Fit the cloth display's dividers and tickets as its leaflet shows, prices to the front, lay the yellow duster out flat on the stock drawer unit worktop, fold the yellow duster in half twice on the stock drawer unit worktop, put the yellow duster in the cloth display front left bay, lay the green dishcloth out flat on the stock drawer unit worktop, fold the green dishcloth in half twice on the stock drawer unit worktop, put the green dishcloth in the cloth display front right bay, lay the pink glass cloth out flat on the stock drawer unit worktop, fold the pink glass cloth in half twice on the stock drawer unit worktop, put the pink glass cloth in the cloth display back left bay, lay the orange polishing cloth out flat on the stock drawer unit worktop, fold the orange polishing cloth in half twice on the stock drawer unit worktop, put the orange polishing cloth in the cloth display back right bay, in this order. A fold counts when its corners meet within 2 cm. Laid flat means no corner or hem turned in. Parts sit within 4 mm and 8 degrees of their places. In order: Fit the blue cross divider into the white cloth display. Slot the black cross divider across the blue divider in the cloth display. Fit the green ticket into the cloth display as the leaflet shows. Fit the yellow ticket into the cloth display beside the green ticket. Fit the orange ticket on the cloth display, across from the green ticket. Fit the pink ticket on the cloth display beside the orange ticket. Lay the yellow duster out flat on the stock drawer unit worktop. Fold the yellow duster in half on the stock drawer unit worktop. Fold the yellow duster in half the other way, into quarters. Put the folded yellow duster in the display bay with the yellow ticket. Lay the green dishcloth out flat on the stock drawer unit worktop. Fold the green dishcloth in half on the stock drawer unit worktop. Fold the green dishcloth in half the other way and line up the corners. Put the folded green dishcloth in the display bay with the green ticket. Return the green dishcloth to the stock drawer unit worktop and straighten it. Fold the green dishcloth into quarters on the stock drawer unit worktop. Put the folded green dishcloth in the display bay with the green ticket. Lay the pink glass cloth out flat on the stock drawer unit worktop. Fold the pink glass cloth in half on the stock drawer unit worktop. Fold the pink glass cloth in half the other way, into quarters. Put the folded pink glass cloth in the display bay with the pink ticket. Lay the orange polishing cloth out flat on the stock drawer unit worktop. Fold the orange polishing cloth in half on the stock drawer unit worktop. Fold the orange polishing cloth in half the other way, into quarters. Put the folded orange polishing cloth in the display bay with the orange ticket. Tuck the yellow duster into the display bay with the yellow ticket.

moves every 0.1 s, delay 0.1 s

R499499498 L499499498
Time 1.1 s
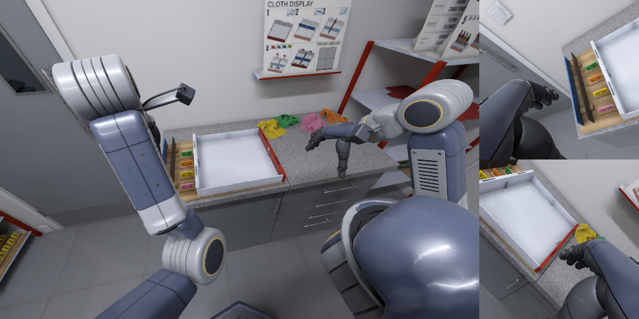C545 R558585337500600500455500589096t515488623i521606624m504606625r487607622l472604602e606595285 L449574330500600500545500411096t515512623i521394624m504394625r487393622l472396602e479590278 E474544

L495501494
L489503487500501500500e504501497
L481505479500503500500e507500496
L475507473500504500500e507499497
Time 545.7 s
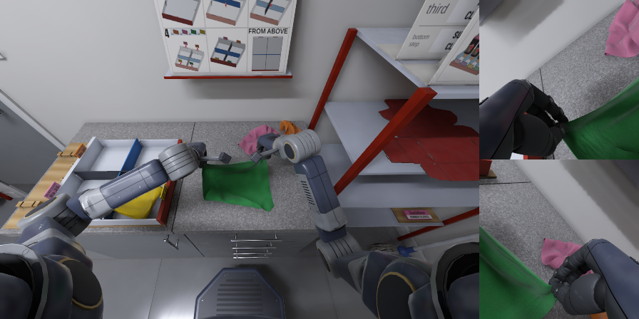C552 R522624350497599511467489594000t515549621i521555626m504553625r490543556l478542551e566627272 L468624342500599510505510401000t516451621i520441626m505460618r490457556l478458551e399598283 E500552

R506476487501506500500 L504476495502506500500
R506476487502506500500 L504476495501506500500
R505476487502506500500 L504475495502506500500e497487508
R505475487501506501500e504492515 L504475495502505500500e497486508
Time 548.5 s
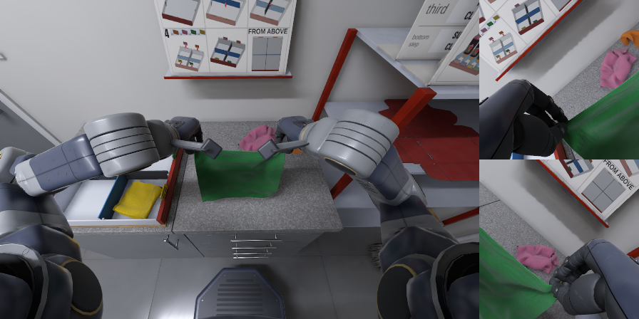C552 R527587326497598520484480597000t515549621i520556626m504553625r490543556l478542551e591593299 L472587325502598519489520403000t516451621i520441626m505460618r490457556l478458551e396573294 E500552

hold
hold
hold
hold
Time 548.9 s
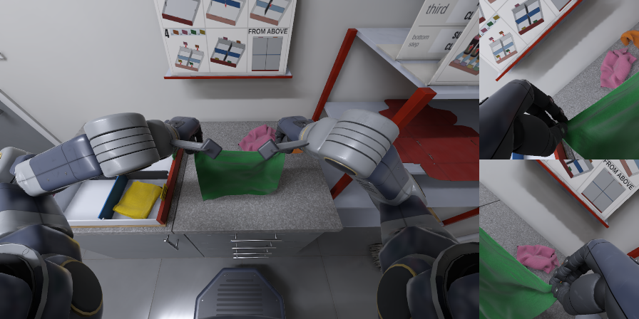C552 R527587326497598520484480597000t515549621i520556626m504553625r490543556l478542551e591593299 L472587325502598519489520403000t516451621i520441626m505460618r490457556l478458551e396573294 E500552

hold
hold
hold
hold
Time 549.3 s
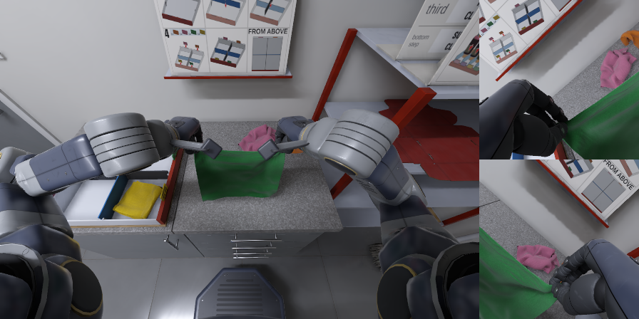C552 R527587326497598520484480597000t515549621i520556626m504553625r490543556l478542551e591593299 L472587325502598519489520403000t516451621i520441626m505460618r490457556l478458551e396573294 E500552

hold
hold
hold
hold
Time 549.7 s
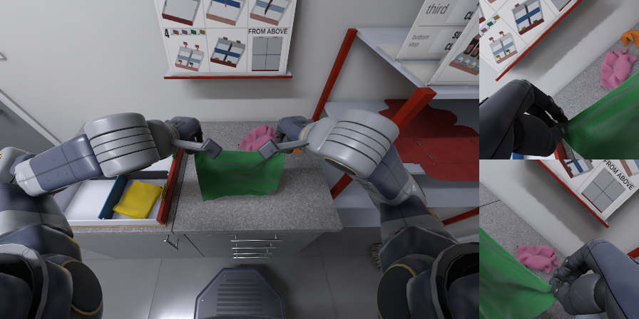C552 R527587326497598520484480597000t515549621i520556626m504553625r490543556l478542551e591593299 L472587325502598519489520403000t516451621i520441626m505460618r490457556l478458551e396573294 E500552

R498499499e502497501 L502499498e499495501
R497500499e503494502 L504499498e500490502
R498500499e503496501 Le500493501
hold
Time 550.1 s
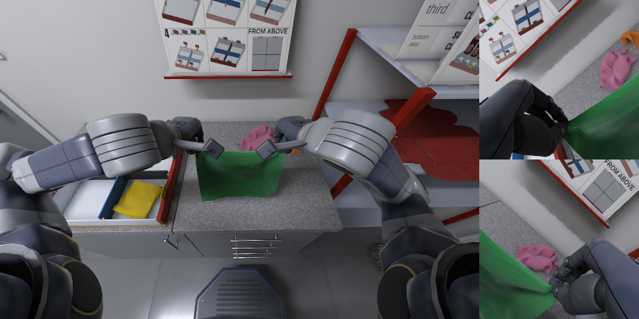C552 R526587326497598520484480597000t515549621i520556626m504553625r490543556l478542551e591591300 L473587325502598519489520403000t516451621i520441626m505460618r490457556l478458551e396570295 E500552

hold
hold
hold
hold
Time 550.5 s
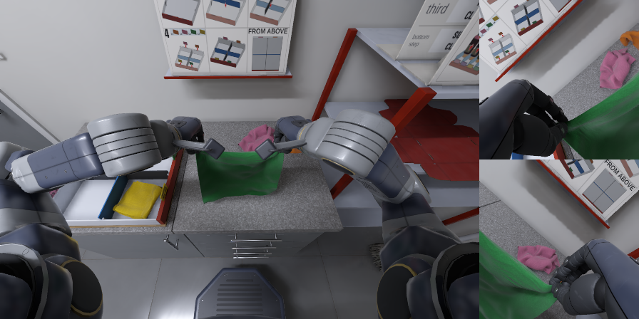C552 R526587326497598520484480597000t515549621i520556626m504553625r490543556l478542551e591591300 L473587325502598519489520403000t516451621i520441626m505460618r490457556l478458551e396570295 E500552

B494500500
B481500500
B465501500
B453501501
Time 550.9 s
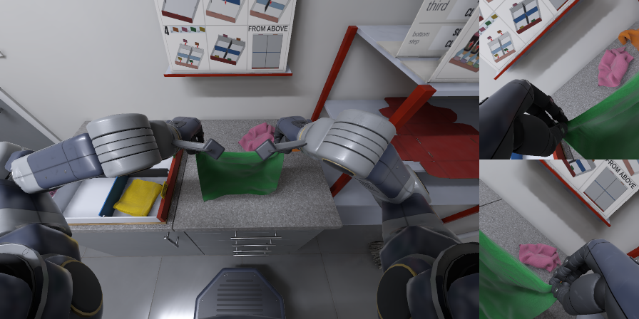C553 R527587325497598519484481597000t515549621i520556626m504553625r490543556l478542551e591591298 L473587324502598519489519402000t516451621i520441626m505460618r490457556l478458551e396570294 E500552

B448501501
L500498496501500500500 B450501500
B458501500
R500502507500500500500 B472500500
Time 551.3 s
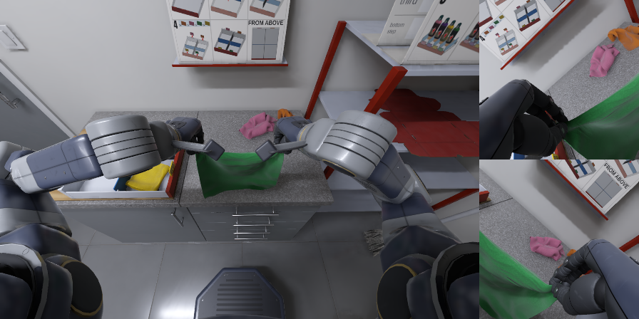C552 R526586327497598520484479596000t515549621i520556626m504553625r490543556l478542551e591592302 L473586326502598521489521403000t516451621i520441626m505460618r490457556l478458551e396570298 E500552

B489500500
hold
hold
hold
